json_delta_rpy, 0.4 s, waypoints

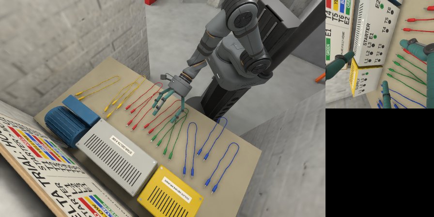R 531 254 183, 71 48 -52, 27 -86 -43, 128. Base. Camera 603 532 831, -13 -43 -90, -97 25 3

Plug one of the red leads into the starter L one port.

{"arm": {"position": {"x": 0.1, "y": 0.2, "z": -0.1}}, "base": {"forward": 14.3, "left": 11.4, "turn_left": 0.0}}
